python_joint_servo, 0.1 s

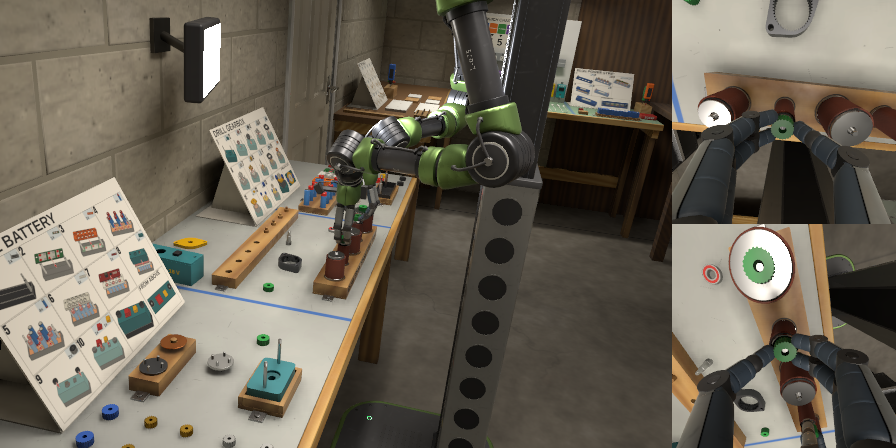R joints -59 -29 116 -38 -74 -105, 244 -69 103, -1 1 -100, -99 15 1, 17, tips 0 -18 145, 12 16 146, -12 15 146. L joints -22 -32 118 37 -72 106, 240 91 103, 0 2 -100, 3 -100 -2, 15, tips 0 17 145, 12 -15 146, -12 -15 146. Torso joints 836. Base. Camera -20 1394 648, 20 -91 -36, -97 -24 8
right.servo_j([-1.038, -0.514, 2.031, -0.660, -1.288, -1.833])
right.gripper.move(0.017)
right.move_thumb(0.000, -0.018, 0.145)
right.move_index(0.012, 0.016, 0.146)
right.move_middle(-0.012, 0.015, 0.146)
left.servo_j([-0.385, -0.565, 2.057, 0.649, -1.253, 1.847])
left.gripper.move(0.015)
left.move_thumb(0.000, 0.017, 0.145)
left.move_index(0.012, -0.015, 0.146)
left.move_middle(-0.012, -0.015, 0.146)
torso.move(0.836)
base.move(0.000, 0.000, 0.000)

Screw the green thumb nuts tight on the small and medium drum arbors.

right.servo_j([-1.051, -0.390, 1.952, -0.672, -1.761, -1.324])
right.gripper.move(0.001)
right.move_thumb(0.000, -0.009, 0.141)
right.move_index(0.012, 0.010, 0.144)
right.move_middle(-0.012, 0.010, 0.144)
left.servo_j([-0.357, -0.441, 1.984, 0.670, -1.739, 1.320])
left.gripper.move(0.001)
left.move_thumb(0.000, 0.005, 0.140)
left.move_index(0.012, -0.005, 0.142)
left.move_middle(-0.012, -0.007, 0.143)
